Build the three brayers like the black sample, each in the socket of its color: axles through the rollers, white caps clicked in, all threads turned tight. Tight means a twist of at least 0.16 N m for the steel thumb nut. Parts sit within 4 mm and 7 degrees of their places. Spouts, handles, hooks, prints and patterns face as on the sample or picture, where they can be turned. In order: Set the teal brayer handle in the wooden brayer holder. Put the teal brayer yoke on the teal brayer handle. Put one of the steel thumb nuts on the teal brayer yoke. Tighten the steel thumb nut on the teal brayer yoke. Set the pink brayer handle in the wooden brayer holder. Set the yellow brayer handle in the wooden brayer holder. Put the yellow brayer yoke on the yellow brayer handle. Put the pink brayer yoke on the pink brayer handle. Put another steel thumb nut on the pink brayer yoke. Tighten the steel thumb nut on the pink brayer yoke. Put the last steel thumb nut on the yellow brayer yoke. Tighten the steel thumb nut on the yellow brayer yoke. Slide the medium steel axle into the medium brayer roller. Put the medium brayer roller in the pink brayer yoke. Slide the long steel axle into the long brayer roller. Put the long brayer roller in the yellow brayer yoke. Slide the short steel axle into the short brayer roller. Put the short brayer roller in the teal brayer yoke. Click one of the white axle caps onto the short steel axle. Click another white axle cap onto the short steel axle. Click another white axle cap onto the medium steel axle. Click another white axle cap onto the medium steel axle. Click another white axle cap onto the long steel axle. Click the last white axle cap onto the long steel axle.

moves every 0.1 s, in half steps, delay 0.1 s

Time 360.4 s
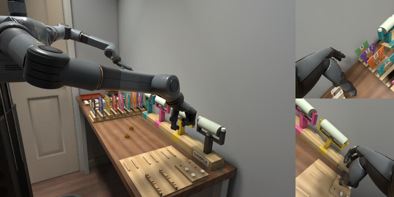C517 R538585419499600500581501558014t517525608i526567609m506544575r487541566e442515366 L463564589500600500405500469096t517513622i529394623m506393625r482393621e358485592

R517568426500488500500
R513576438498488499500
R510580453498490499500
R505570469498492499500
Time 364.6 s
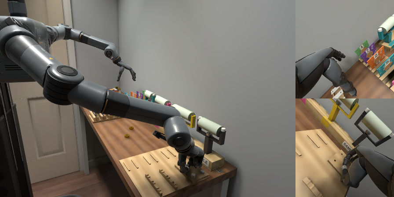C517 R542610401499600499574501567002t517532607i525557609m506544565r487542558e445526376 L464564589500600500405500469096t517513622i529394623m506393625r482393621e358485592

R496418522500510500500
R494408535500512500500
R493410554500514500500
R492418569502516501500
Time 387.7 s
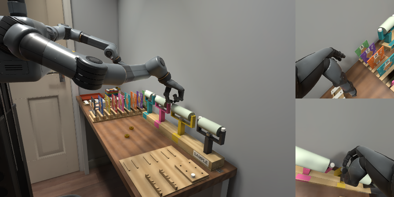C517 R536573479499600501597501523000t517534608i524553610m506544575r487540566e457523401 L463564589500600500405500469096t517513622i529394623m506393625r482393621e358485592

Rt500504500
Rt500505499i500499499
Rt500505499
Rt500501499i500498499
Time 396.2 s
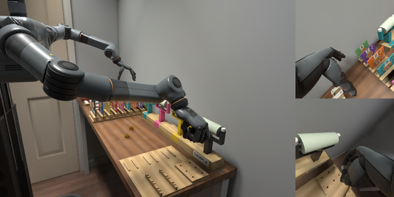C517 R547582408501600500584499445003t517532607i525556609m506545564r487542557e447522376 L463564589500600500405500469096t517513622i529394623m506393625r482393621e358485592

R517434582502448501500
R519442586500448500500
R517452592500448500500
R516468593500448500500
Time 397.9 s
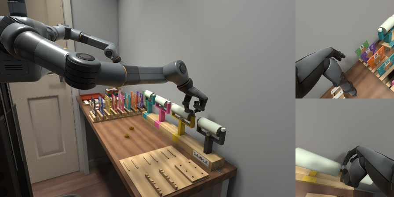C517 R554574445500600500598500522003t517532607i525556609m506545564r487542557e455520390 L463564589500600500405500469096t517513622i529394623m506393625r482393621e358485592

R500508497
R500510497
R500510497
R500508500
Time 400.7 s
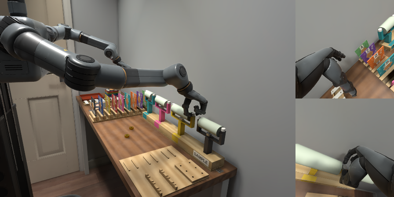C517 R554577445500600500598500522009t517529607i525564609m506544572r487541565e455521390 L463564589500600500405500468096t517513622i529394623m506393625r482393621e358485592

hold
R500496500m500500501r500500501
R500492500e502490497
R500486500500498500500
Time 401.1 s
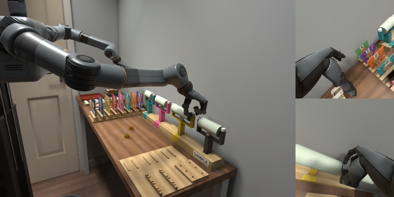C517 R554576445500600500598500522009t517529607i525564609m506544574r487540567e455520390 L463564589500600500405500468096t517513622i529394623m506393625r482393621e358485592

R501484498
R501488498
R500494500
hold
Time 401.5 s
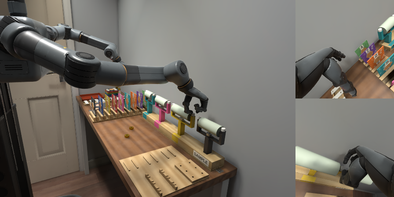C517 R554574445500600500597500523009t517529607i525564609m506544574r487540567e455519389 L463564589500600500405500469096t517513622i529394623m506393625r482393621e358485592

hold
Rt500502500i500497499
Rt500504500i499494499
Rt500504500
Rt500503500i499495500
Rt500502500i499496500
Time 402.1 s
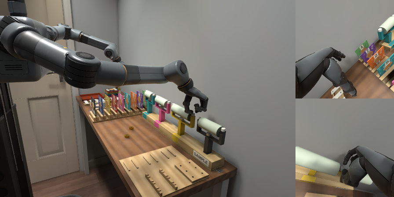C517 R554574445500600500597500523003t517532607i525558609m506544574r487540567e455519389 L463564589500600500405500469096t517513622i529394623m506393625r482393621e358485592

Rt500502500i500496500
Rt500503500i500495500
Rt500504500i500495500
Rt500504500
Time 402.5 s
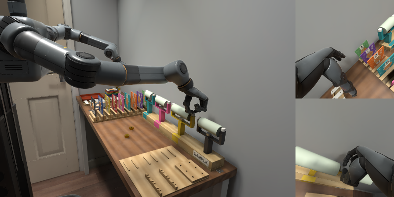C517 R554574445500600500597500523000t517535608i524553609m506544574r487540567e455519389 L463564589500600500405500469096t517513622i529394623m506393625r482393621e358485592

Rt500504500
Rt500504500
Rt500504500
Rt500500499
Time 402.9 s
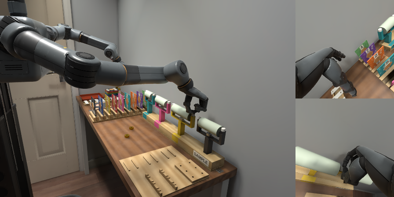C517 R554574445500600500597500523000t517539608i524551609m506544574r487540567e455519389 L463564589500600500405500469096t517513622i529394623m506393625r482393621e358485592

Rt501502499i500497499m500500499r500500498
Rm500500497r500500497
Rt501503498i500496498
Rt500502499i500498499m500500497r500500497
R500504500m500500497
R500510500r500501498
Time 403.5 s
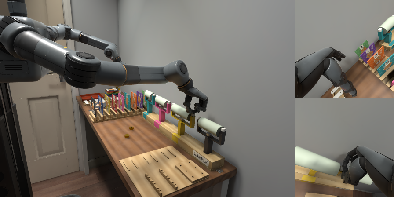C517 R554574445500600500597500523000t517539607i524550609m506544571r487540563e455519389 L463564589500600500405500469096t517513622i529394623m506393625r482393621e358485592

R498514499
R498518499t501504498i500496497
R500520500t502507497i500493496m500500498r500500498
R498524499m500500497r500500497
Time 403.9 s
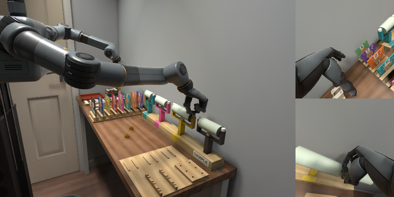C517 R554575445500600501597500523000t517539606i524550608m506544569r487541562e455520390 L463564589501600500405501469096t517513622i529394623m506393625r482393621e358485592

R500530497
R500534497m500500497r500501497
R500534497499500504500
Rm500501498r500501498
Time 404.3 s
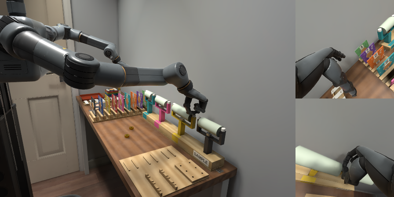C517 R554576445501600501597499523000t517539606i524550608m506544566r487542558e455520390 L463564589501600500405501469096t517513622i529394623m506393625r482393621e358485592

Rm500501498r500501499
R500534497498500503500
hold
R498528499
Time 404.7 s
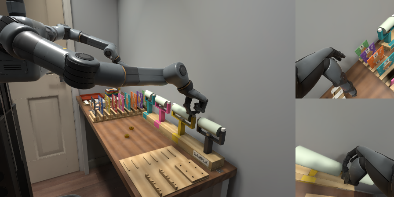C517 R555576445501600501597499523000t517539606i524550608m506545563r486543557e455520390 L463564589501600500405501469096t517513622i529394623m506393625r482393621e358485592

R498520499
R500504497
R500490497
R500482497
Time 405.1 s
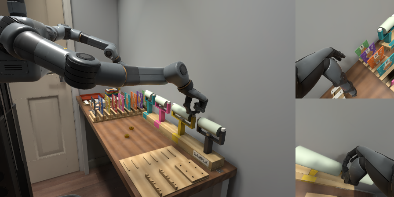C517 R554575445499600500597501523000t517539607i524550609m506545563r486543557e455520390 L464564589500600500405500468096t517513622i529394623m506393625r482393621e358485592

R498476499
R497484500
hold
hold
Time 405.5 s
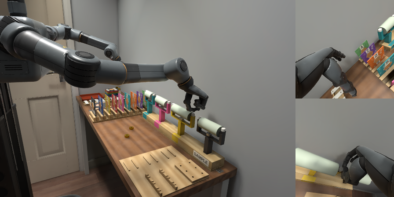C517 R554572445499600500597501523000t517539607i524550609m506545563r486543557e456518389 L463564589500600500405501468096t517513622i529394623m506393625r482393621e358485592

hold
hold
R489492495
R477486488t501500501i500501500m500500502r500499502
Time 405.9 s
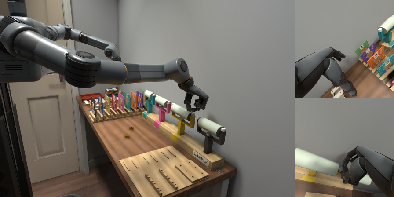C517 R554571445499600500597501523000t517539607i524550609m506545563r486543557e455518388 L464564589500600500405500468096t517513622i529394623m506393625r482393621e358485592

R459482475t500484507i501518506m500499507r500498506
R439482465t500472508i503531508m500500508r500498506
R420488457i503531506m500500506r500499506
R411496452t501482502i502520502m500500506r500499505e444478414
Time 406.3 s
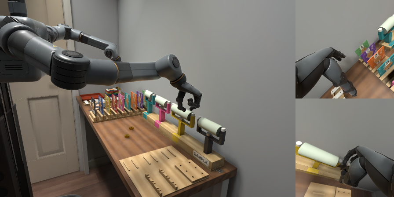C517 R542568438500600500597500523027t517517615i526576617m506544571r487541563e448517374 L464564589500600500405500469096t517513622i529394623m506393625r482393621e358485592

R413506454t501491500e443472422
R423514459t500496500
R442520470r500500501
R464516481
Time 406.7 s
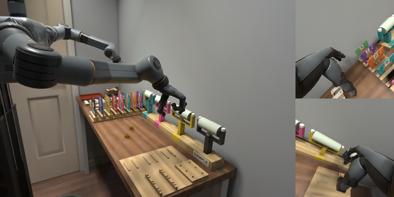C517 R526570429500600500597500523039t517509615i527584616m506544575r487540566e437512360 L463564589500600500405500469096t517513622i529394623m506393625r482393621e358485592

R484510491
R495504496
hold
hold
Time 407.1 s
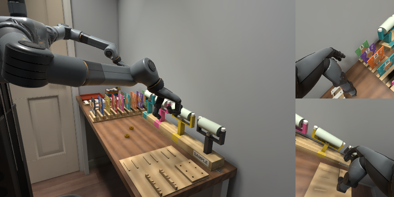C517 R523571428499600500597501523039t517509615i527584616m506544575r487540567e436512359 L464564589500600500405500469096t517513622i529394623m506393625r482393621e358485592

hold
hold
hold
hold
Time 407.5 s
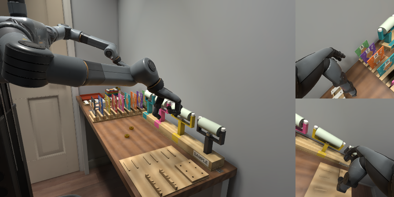C517 R523571428499600500597501523039t517509615i527584616m506544575r487540567e436512359 L463564589500600500405500468096t517513622i529394623m506393625r482393621e358485592

hold
hold
hold
hold
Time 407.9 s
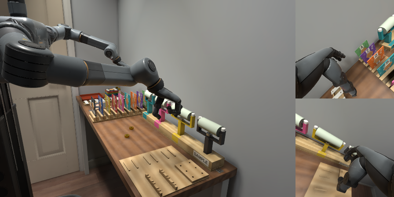C517 R523571428499600500597501523039t517509615i527584616m506544575r487540567e436512359 L463564589500600500405500468096t517513622i529394623m506393625r482393621e358485592

done
